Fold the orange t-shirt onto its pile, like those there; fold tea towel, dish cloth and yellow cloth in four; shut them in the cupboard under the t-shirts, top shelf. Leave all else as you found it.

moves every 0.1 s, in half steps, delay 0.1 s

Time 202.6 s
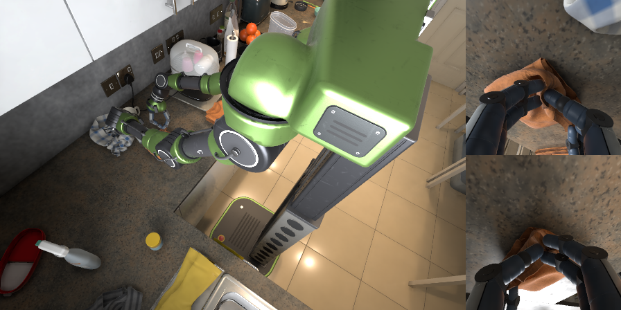C557 R431734438514595471598492520003t500488643i512511645m488506644e516647430 L417734416532595499473510596006t500513643i512489645m488489645e471653350

R496496498t500492502i500508501 L501498508504498502500t500507502i500492501m500492501
R496498498504502504500t500498500i500502500 L499496508504500504500t500501500i500498500m500498500
R494498503503504506500t500501500 L493498507503498506500
R489498509507506511500i500499500 L487498509505496511500
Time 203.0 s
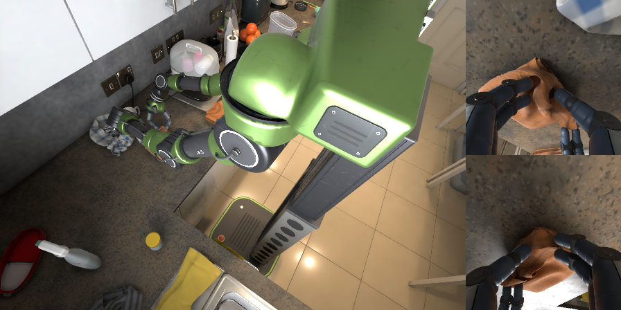C557 R429734437512595473598494519028t500477646i512522646m488521647e517648429 L416734418530595502472507596027t500522646i512479647m488478647e471653350

R482498516510510515500 L479498512510492517500
R475496523516512522500 L470496515514490522500
R473490525515512524500 L468492515515490524500
R475486523516512522500 L466484514514490524500
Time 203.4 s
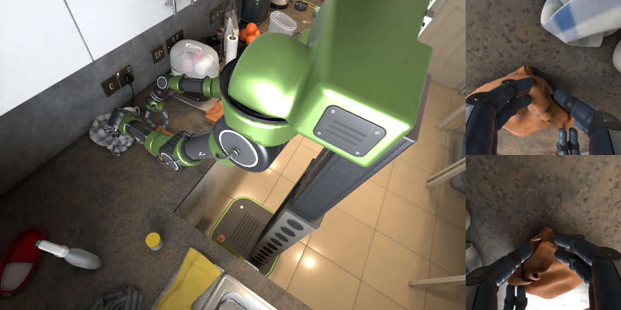C557 R425734441500598479599502513027t500478646i512521646m488521647e519650428 L412734420520598508467498594026t500522646i512479646m488478647e473655349

R477476522512510519500 L473476511512492519500
R484470518510508515500 L477470508510494517500
R490460515509504513500 L483462504509496513500
R497456510507502509500 L490458501505496509500
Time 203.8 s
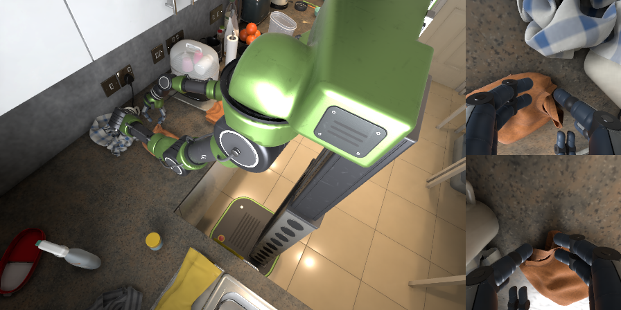C557 R421730445489598486599513508027t500478646i512521646m488521647e523654427 L406730422507598516463488592026t500522645i512479646m488478647e476657347

R501460506 L496460498504498504500
R502468504 L498468498
L500482498502500502500
R502490500
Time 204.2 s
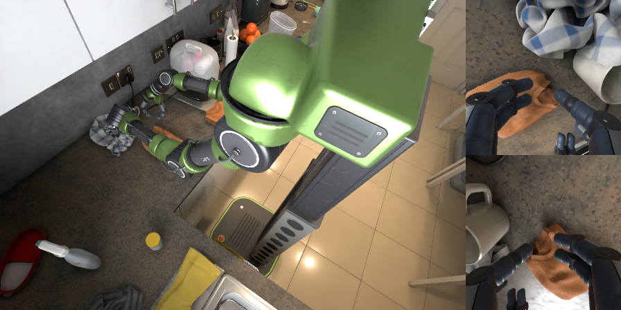C557 R420724446485598489598516508027t500478646i512521646m488521647e527657426 L405724422504598518463484591026t500522645i512479646m488478647e478659345

hold
hold
hold
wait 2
R511500491t500492500i500508500m500508500 L513498491498500500500t500509500i500492500m500492500
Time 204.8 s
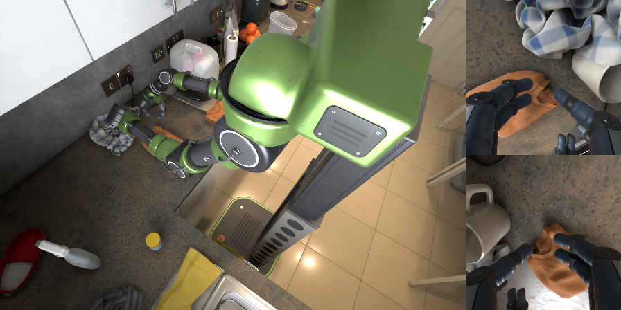C557 R420723446486598488598515508027t500478646i512521646m488521647e527657426 L404723422504598519463484591026t500522645i512479646m488478647e478659345

R522500482502500500500t500490500i500510500m500510500 L524500485t500511500i500490500m500490500
R540502466502500498500 L541502472496498500500t500509500
R553502456502500496500 L555502462494498499500
R562504448503500494500 L565502457494498499500
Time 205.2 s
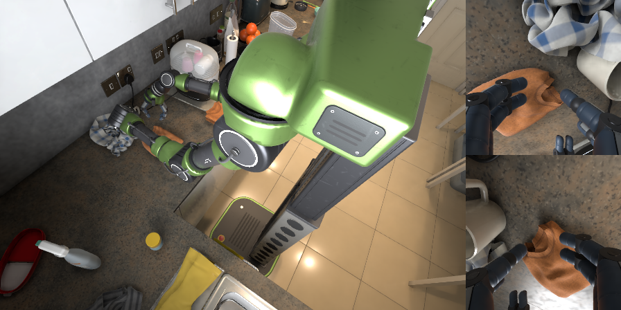C557 R423724444486598489599515508044t500469646i512530647m488530647e531659424 L408724420504598517463485592044t500531646i512470647m488470647e482662342

R564504447503500494500 L567502455492498499500
R564506449503500494500 L565504455492498499500
R562506448503500494500 L563506457492500499500
R562506448503500492500 L563506457492500499500
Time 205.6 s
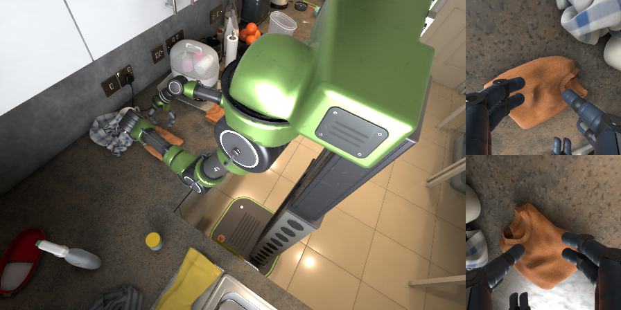C557 R434725435489599491599512508047t500468646i512531647m488531647e541666418 L419724412504599513461489592047t500533646i512469647m488469647e492668335

R562506448503500492500 L563506457492498499500
R560510450503500494500 L561510458494498499500
R555514454503498494500 L557516460494498499500
R546524463 L550524467
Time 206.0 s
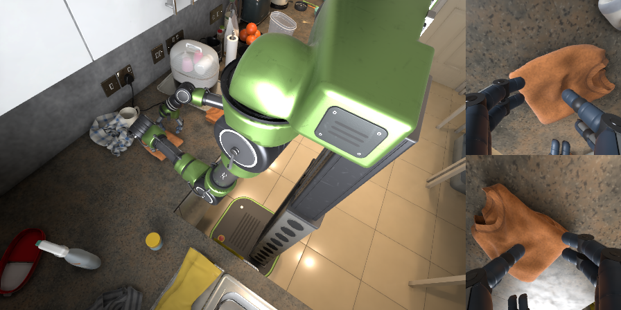C557 R445726426493599493599508509047t500468646i512531647m488531647e552670413 L430726404504600509460493592047t500533646i512469647m488469647e502671329

R536534470502500496500 L539534474496500500500
R526550479 L528548481496500500500
R518556486500500498500 L519558488
R511554493 L511554493
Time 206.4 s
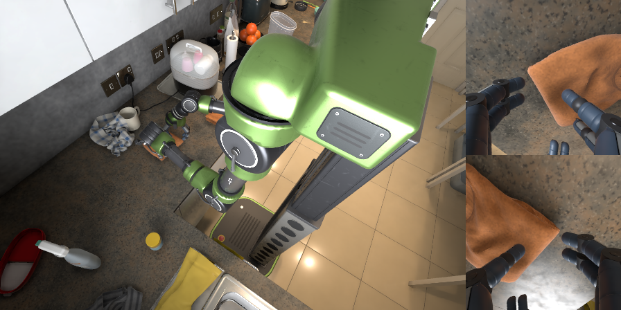C557 R452732420495600494599505509047t500468646i512531647m488531647e557672411 L437731399504600507460496592047t500533646i512469647m488469647e508673324

R504544496 L504544496
R502530498 L502528498
R502518498 L502518500
hold
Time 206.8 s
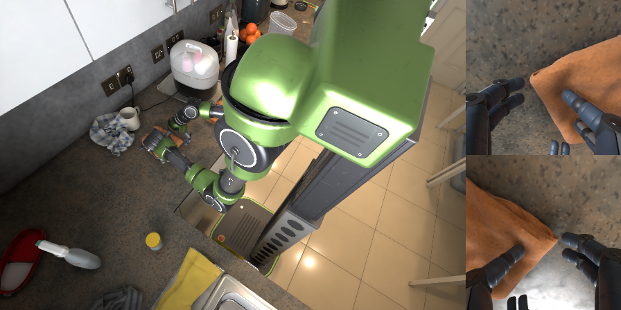C557 R453741419496600494599505509047t500468646i512531647m488531647e557672411 L438740399504600506460496592047t500533646i512469647m488469647e508673324

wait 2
R502500500
hold
L502500498
R502500498 L502502498
R502504498
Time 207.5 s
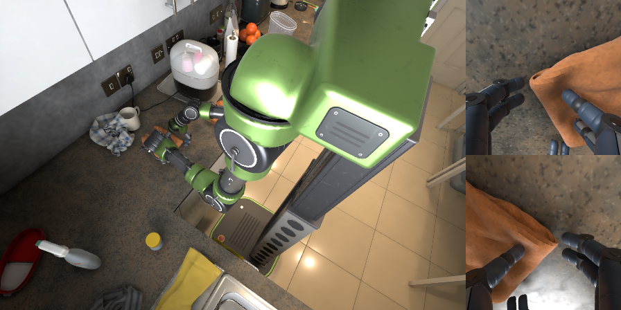C557 R453742419496600494599505509047t500468646i512531647m488531647e557672411 L438741399504600506460496592047t500533646i512469647m488469647e508673324

R502506498t500499500 L502504500
R502506500
R502506500 L502504500
R502506500
